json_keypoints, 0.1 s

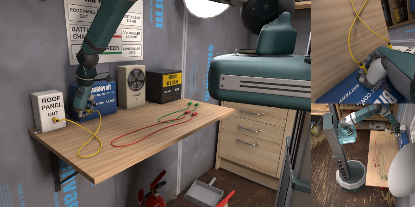R 671 -20 38, 24 -60 -77, 12 80 -59, 2, tips 19 34 106, 18 58 108, 6 45 63. Base. Camera 32 614 322, 44 -85 -27, -89 -46 1
{"arm": {"points": [642.1, 51.5, 130.1, 669.4, -28.9, 44.6, 672.1, -11.3, 31.7], "thumb": [19.1, 34.4, 105.7], "index": [18.2, 57.9, 108.4], "middle": [6.4, 44.9, 62.8]}, "base": [0.0, 0.0, 0.000]}

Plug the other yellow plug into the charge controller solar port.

{"arm": {"points": [649.5, 49.2, 132.0, 677.3, -30.2, 45.8, 679.8, -14.2, 34.2], "thumb": [19.9, 51.7, 96.0], "index": [22.6, 39.6, 96.2], "middle": [6.4, 44.9, 62.9]}, "base": [0.2, 0.0, -0.001]}
